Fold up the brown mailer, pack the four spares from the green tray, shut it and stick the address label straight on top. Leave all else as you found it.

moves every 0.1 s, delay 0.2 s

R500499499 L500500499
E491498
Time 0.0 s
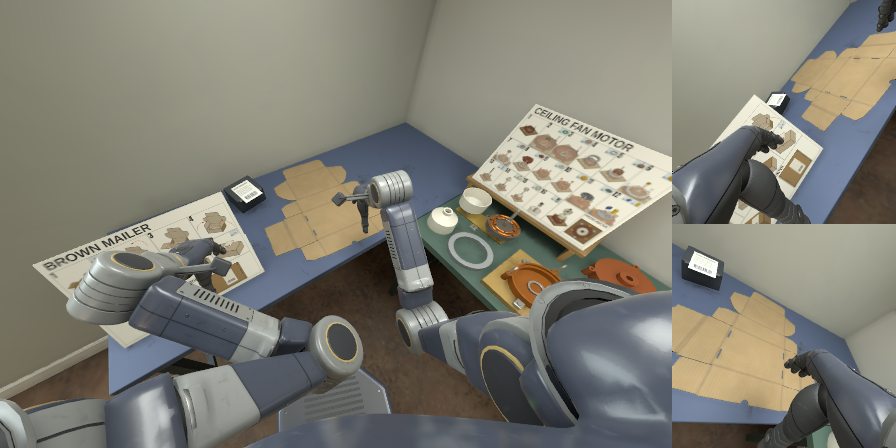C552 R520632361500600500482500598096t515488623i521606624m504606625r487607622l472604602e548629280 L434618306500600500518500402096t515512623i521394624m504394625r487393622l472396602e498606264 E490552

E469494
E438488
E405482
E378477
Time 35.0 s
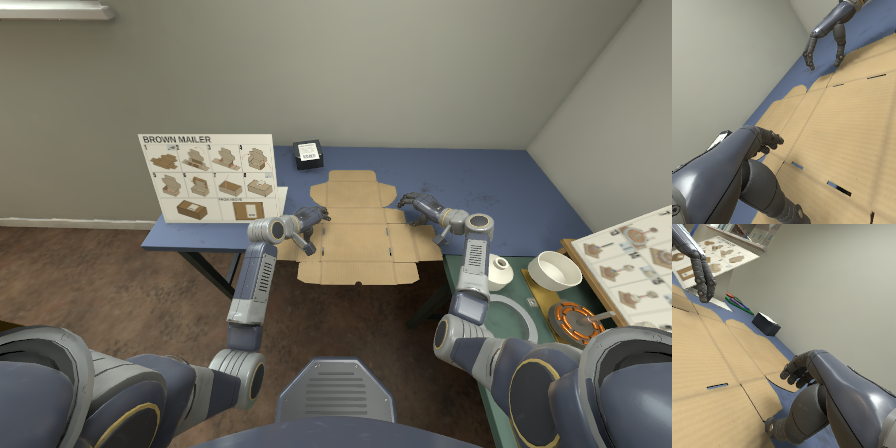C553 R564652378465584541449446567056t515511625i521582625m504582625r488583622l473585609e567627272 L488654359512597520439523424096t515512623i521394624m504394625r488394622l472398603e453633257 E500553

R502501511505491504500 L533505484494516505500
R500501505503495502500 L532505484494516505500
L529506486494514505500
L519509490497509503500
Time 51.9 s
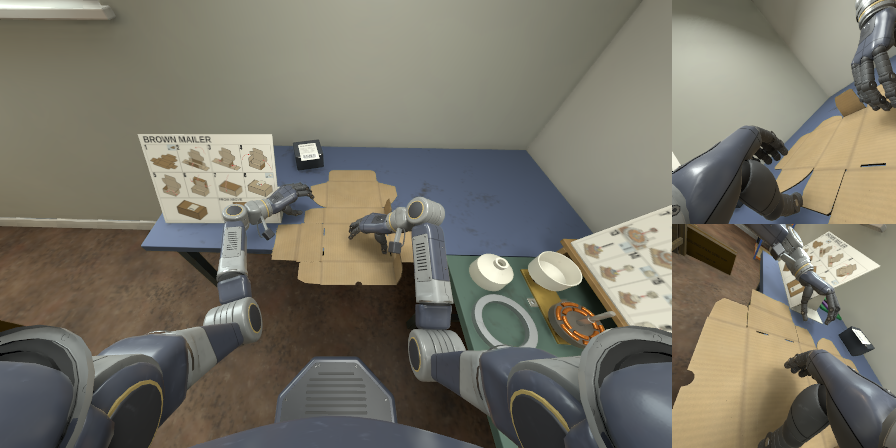C553 R527654348498600501413498550096t515488623i521606624m504606625r487607622l472604602e552630266 L474648385550575543442566452055t515488624i521418625m504418625r488417622l472415609e449625279 E500553

R499516497504501500500 L500508501500497500500
R499510497510500500500
R500507496514500499500
R501507495514500499500 L504501501
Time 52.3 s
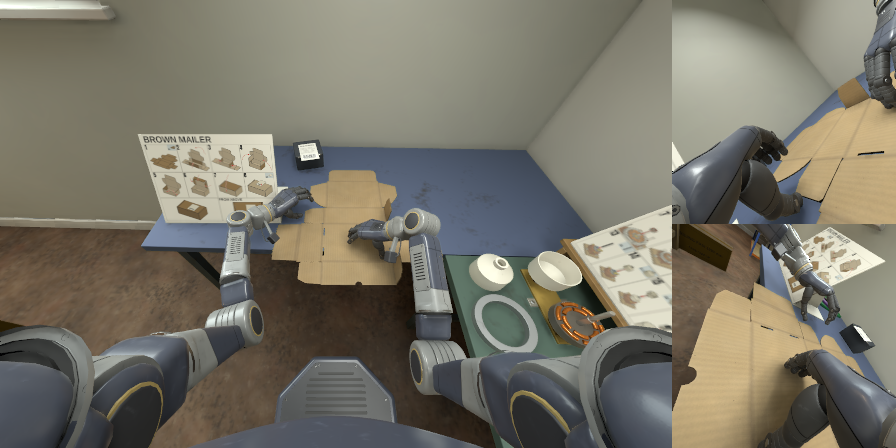C553 R526660347498600506415495552096t515487622i521606624m504606625r487607622l472604602e552632261 L474654386548575545446566448055t515488624i521418625m504418625r488417622l472415609e450626278 E500553

R501507496511500500500 L508502503
R501507499502500501500t501502501m500501500 L510502504
R502507501494500501500 L510501503
R502509503487500501500m500502500 L507500502500500501500
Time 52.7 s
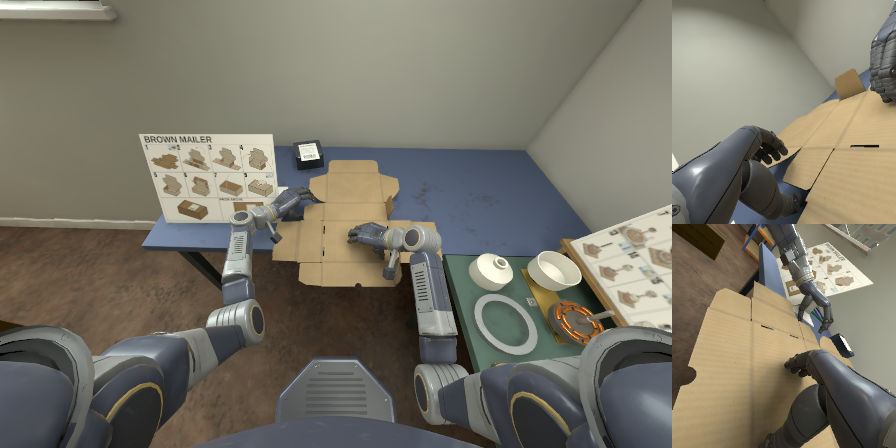C552 R526660347500597524415487551096t514487622i521606624m504606625r487607622l472604602e553634251 L476654387548575546446566448055t515488624i521418625m504418625r488417622l472415609e451626279 E500553

R502510503484500501500 L504498501499500502500t500501500
R502510501487499501500t502503500 L507492502496500504500
R502510499492499501500 L512485503493500507500
Rt501505501m498503501 L520480503491501509500
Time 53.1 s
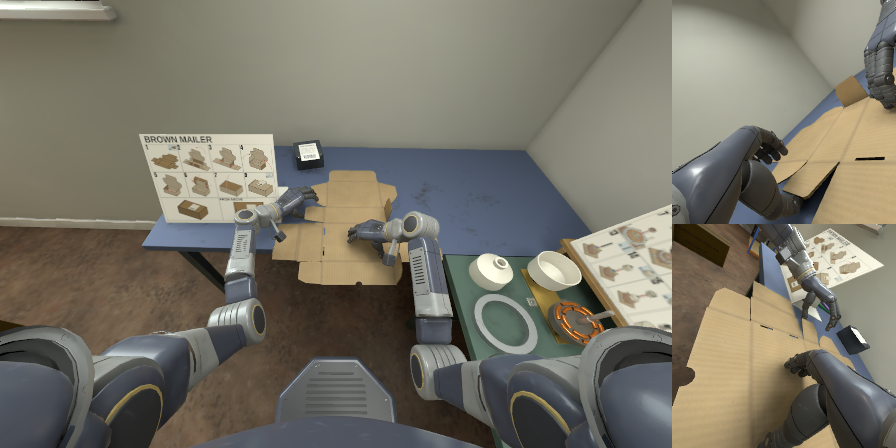C553 R526660348499600506415496552096t515486622i521606624m505605625r487607622l472604602e553632260 L478654388546577544444564447056t515489624i521418625m504418625r488417622l472415609e451625280 E500553

Rt501506502 L529480501491503510500t501500500i500498500m500498500r500498500l500498500
Rt501508502 L536485501491505510500
Rt501507502 L539491501491505510500t501502500i500497500m500497500r500497500l500498500
Rt501506501 L540499502492504509500l500498500
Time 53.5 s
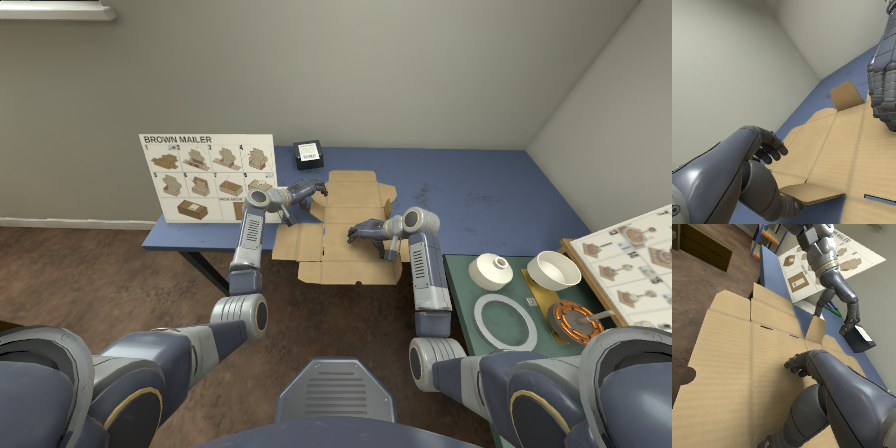C552 R526660348498600503415497552096t515487622i521606624m504606625r487607622l472604602e552632263 L487647389536587533435549442059t514491624i521417625m504417625r488416622l472414609e452624283 E500553

Rt501505501 L538506502493504508500t502502500i500497500m500497500r500498500
Rm498501501 L533513501494503507500
L527517501495503506500l500499500
Rt500505501 L520520501496502505500
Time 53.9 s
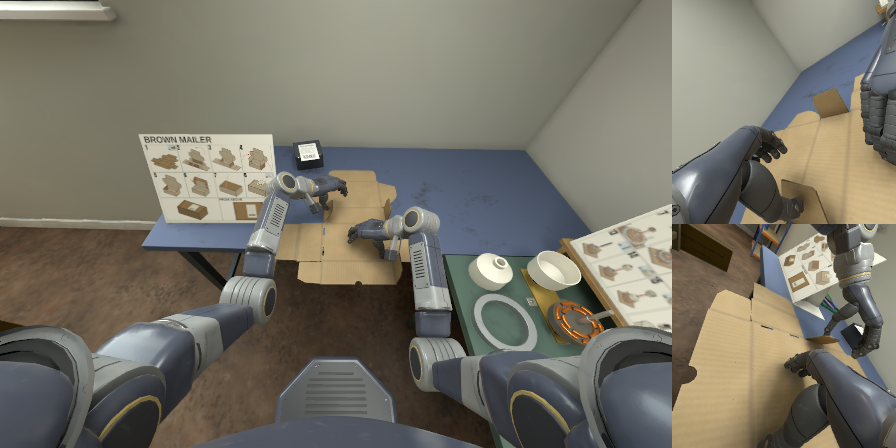C552 R526660348498600503414497552096t516488622i521606624m504607625r487607622l472604602e552632263 L503648389525595520425532442065t514494624i521414625m504414625r488413622l472412609e456618290 E500553

L515519500497502504500r500499500
L509515500
Rm498500501 L504509500500501501500
R500511499 L499506500t502497501
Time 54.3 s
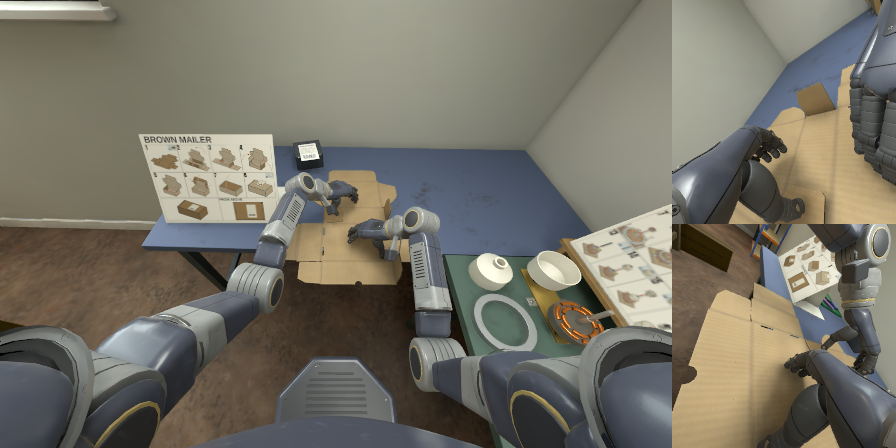C552 R526660348498600503414497552096t515488622i521606624m504607625r487607622l472604602e552632263 L511655389519597514421523443067t515495624i521413625m504413625r488413622l472411609e460613295 E500553

L496502500500499499500t501496501i500501500r500501500
L489491499501498497500t501492501i500503500m500501500
L481479497503497496500t500489500i500505500m500503500r500502500l500501500
R500510498498501499500 L474472491504496495500t500485499i500508500m500504500
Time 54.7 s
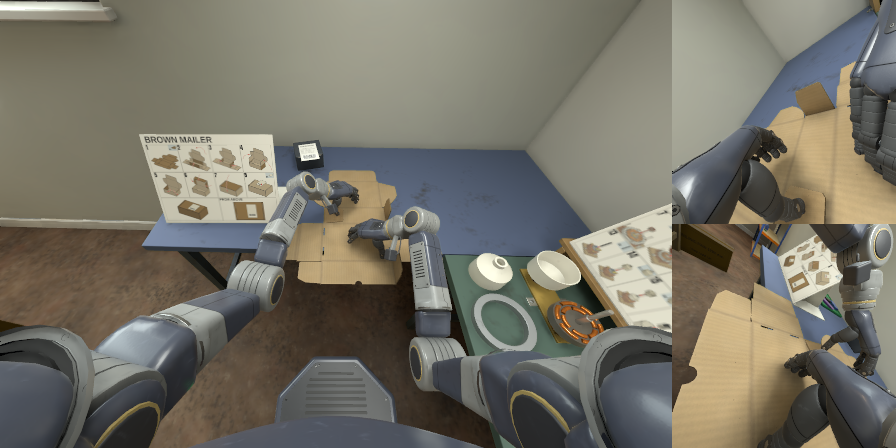C552 R526660348498600503414497552096t516487622i521606624m504607625r487607622l472604602e552632263 L511655389518597513421522442065t516494625i521414625m504413625r488413622l472411609e461612296 E500553

R500507498m497499501 L471474484504495495500t500487499i500507500m500504500
R500499498498502499500 L472480480504492495500t500496500i500502500m500502500
R500491498498503499500t500504501 L473485477505488495500t500508500i500495500m500498500r500499500l501500500
R502488496499508500500t500501500 L475487475506486494500t499515500i500491500m500495500r500498500l500499500
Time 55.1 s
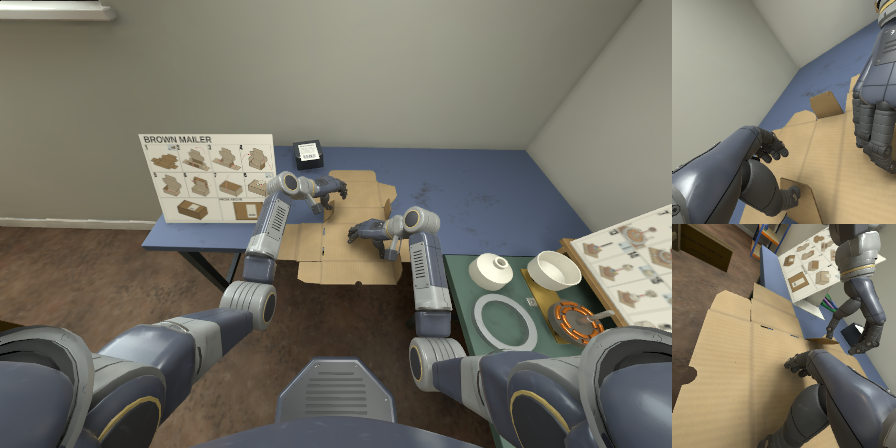C553 R526660347498600502415497552096t515489622i521606624m504608625r487607622l472604602e552632263 L500644384524595521427531439044t516479624i521422625m504417625r488414622l472412609e456620288 E500553

R504490492500514500500t500497500m501500499 L476489472506487494500
R505496490500518499500m502500499 L478495465505496495500t500508500l500499500
R505498491501519500500t500497500 L478502460504507495500
R505500492500519500500 L478508457504514495500
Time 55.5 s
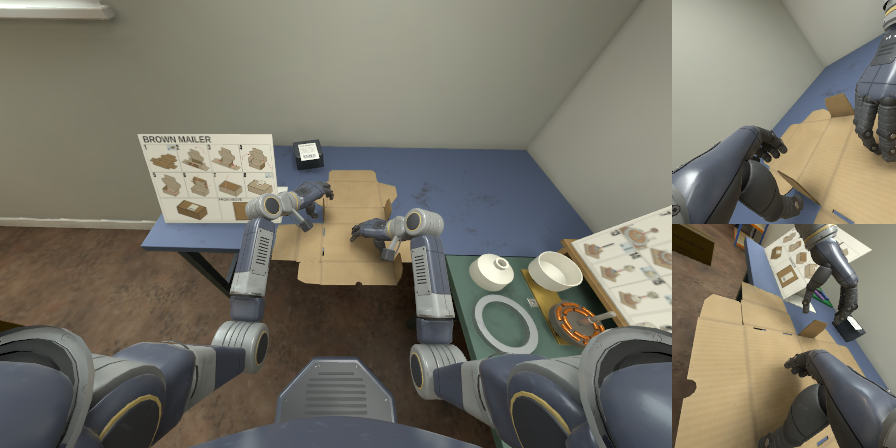C553 R528656345499600501424498565096t515490623i521606624m502606626r487607622l472604602e552632259 L489639373527591533443542430063t515492624i521413625m504413625r488412622l472411609e453629270 E500553

R504500493500518500500 L478510454504517495500
R503500494500515500500 L478509453504518495500
R503500495500510500500 L479509454504518495500
R502500497500505500500 L483508462504515495500
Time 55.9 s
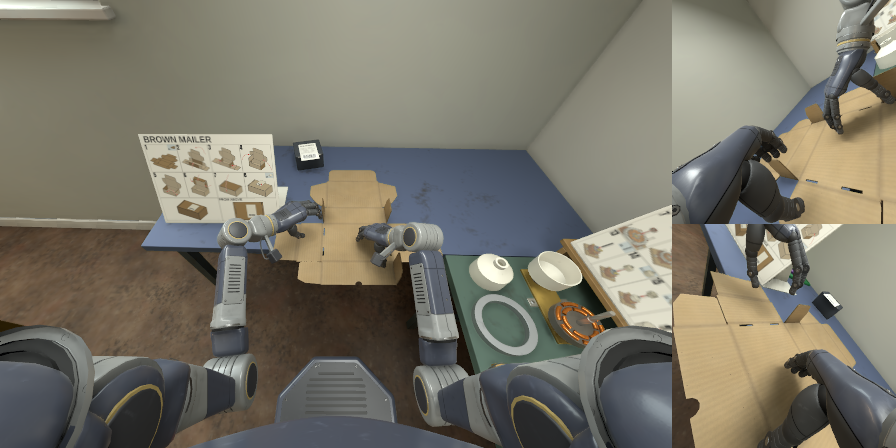C553 R530656342499600502444498583096t515488623i521606624m504606625r487607622l472604602e553634251 L480642354540586532434551445066t515494624i521413625m504413625r488412622l472410609e450633255 E500553

L487506472503511496500
L493503484501507498500
R500500499
hold
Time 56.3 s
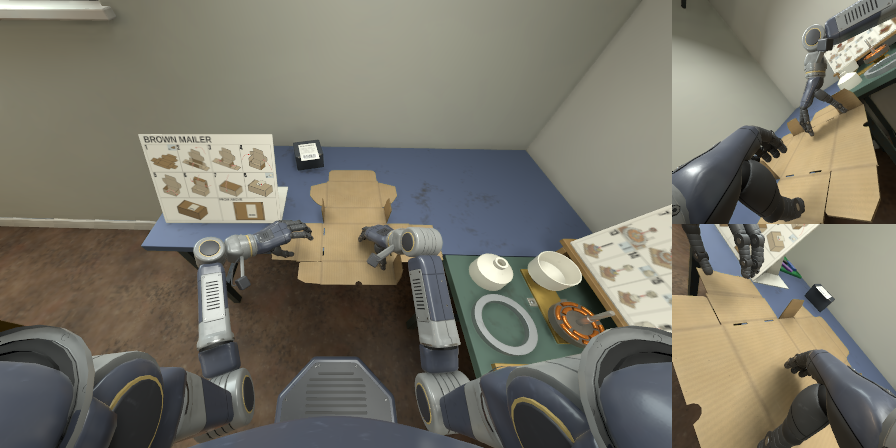C553 R530656341499600502450498587096t515488623i521606624m504606625r487607622l472604602e553634248 L474645339550582528428558461066t515494624i521413625m504413625r488412622l472410609e450634247 E500553

hold
hold
hold
hold
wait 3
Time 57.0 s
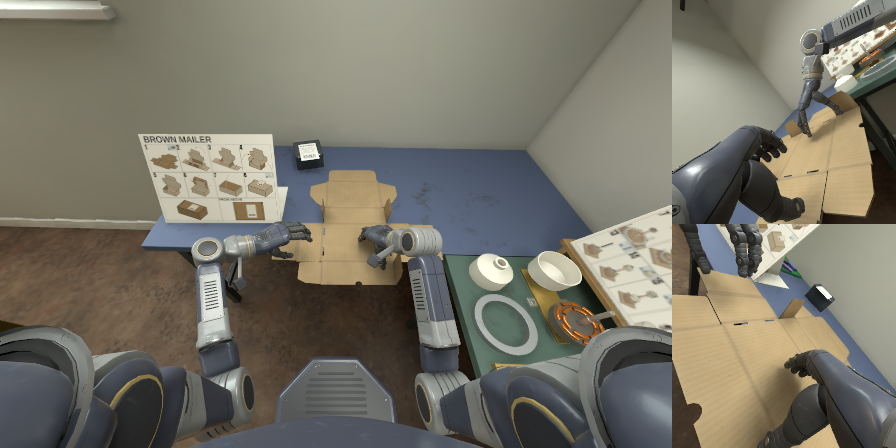C553 R530656341499600501450498587096t515488623i521606624m504606625r487607622l472604602e553634248 L474645339551582527428558462066t515494624i521413625m504413625r488412622l472410609e450634248 E500553

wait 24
R500504499 L499509494501500498500
R500508499 L499519490502500496500
R500512499 L500525487503500494500
R500513500 L501528486504500494500
R500510500 L506529490503500495500
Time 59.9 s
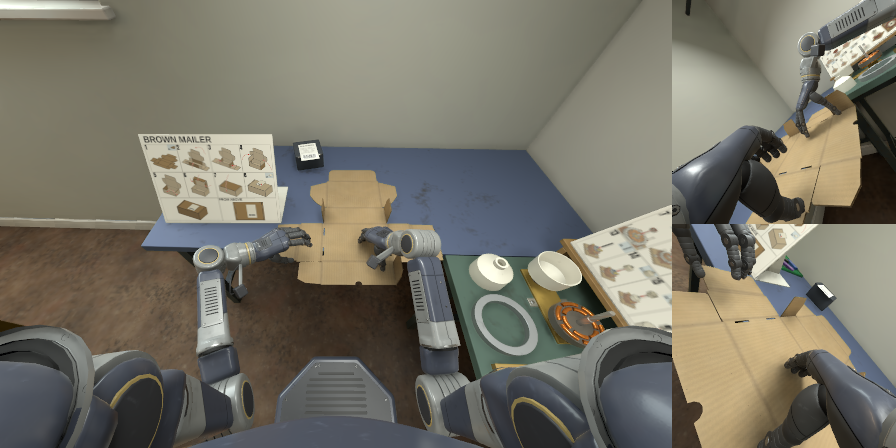C553 R530659341499600501450498587096t515488623i521606624m504606625r487607622l472604602e553634247 L474650336554579528430561463066t515494624i521413625m504412625r488412622l472410609e450634245 E500553

R501509498499500499500 L511526496
Rm500502501 L512517500500500499500
L509505501
L507488501499500502500
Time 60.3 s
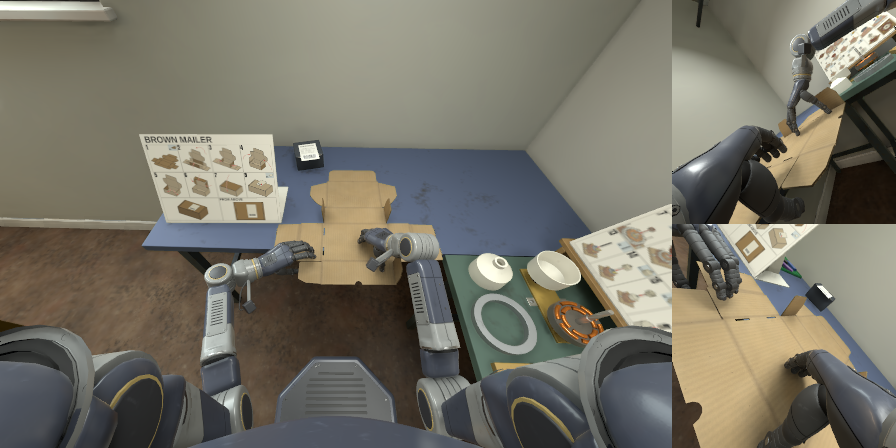C552 R530660342499600504450496587096t515487623i521606624m504605624r487607622l472604602e553634247 L477662334559574531434567465066t515494624i521413625m504412625r488412622l472410609e451634241 E500553

Rm500503501 L508474500498500504500
L513470500497500507500
Rt500502500 L519471502495500509500t500498500r500503500l500503500
Rm499504501 L526474505495500509500t501492500i500503500m500501500r500506500l500506500
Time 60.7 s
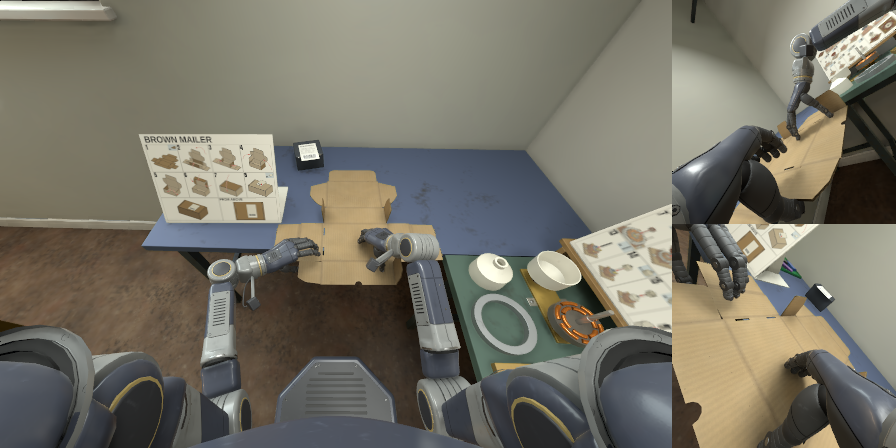C552 R530660342499600504450496587096t515487623i521606624m504605625r487607622l472604602e554634246 L480655334556577530432563464067t515495624i521413625m504412625r488412622l472410609e451634240 E500553

L532479507495500509500t501485500i500506500m500503500
L537488506495502510500t501476498i500512499m500506499
Rt500502500m499504501 L540497504495503511500t501477497i500511499m500506499
Rt500503501 L537507501496506509500t501479496i500509499m500505499
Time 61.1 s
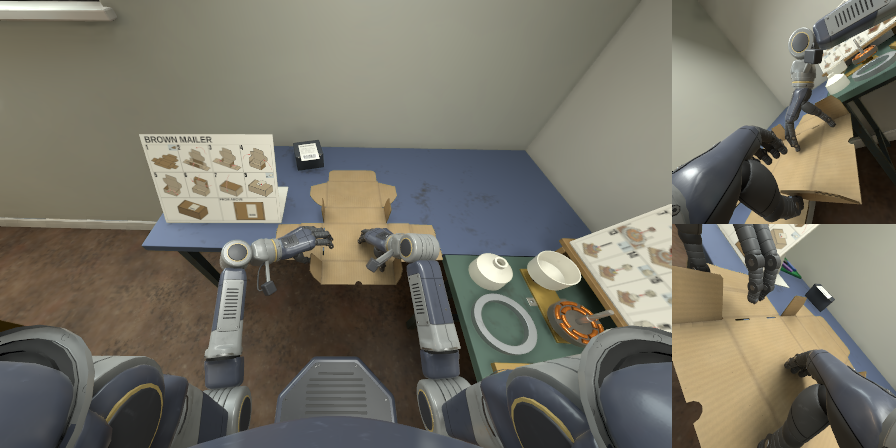C552 R530660342498600504450495587096t515488622i521606624m504606625r487607622l472604602e553634246 L492646336544587523423550460057t516488624i521417625m504414625r488418622l472416609e450634242 E500553

Rt500504501 L532516498497510507500t500507501i500499501m500503501r500504500l500504500
Rt500506502 L524521497498512504500t499514503m500504501
Rm499505500 L516522497499511502500t499516503i500498501m500505501r500505500l500505500
Rt500504500 L509519498500509500500t500509501
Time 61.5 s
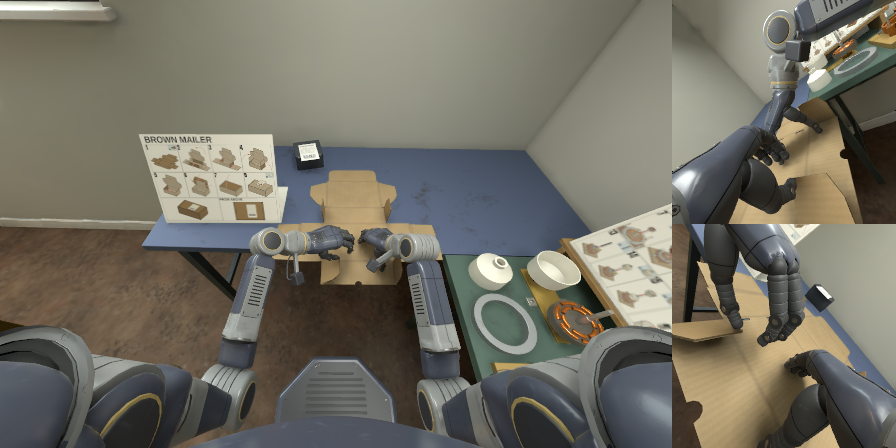C552 R530660342498600505450495587096t515488622i521606624m504606626r487607622l472604602e553634246 L506650335534593513413537467036t516474623i521425625m504420625r488420622l472419609e450634251 E500553

Rt500503500 L504515499500506500500t500505500
Rt500500501 L501510500500503500500
R500509500t500497500 L500506500499501501500t500506500i500496500m500496500r500497500l500496500
Rt500497500 L496495502498497502500
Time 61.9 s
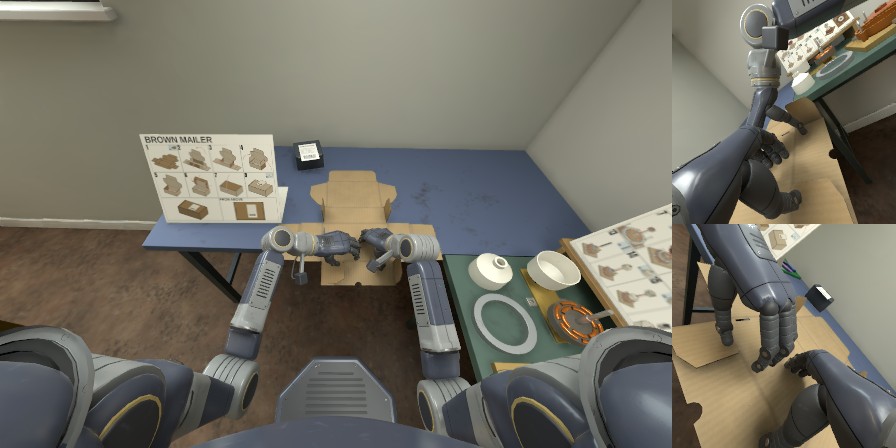C552 R530660342498600505450495587096t515492623i521606624m504607625r487607622l472604602e554634246 L510656335534593509409536477044t515484624i521424626m504425626r488424622l472422609e450633255 E500553

Rt500498499 L492484503498494504500t500509501i500496500m500495500r500495500l500496500
Rt500498499m499502500 L488472504498492505500t500511500i500494500m500494500r500494500l500494500
R500507498 L487468503498490505500
R501501498t499499500m499502501 L491473500500488503500t500501500
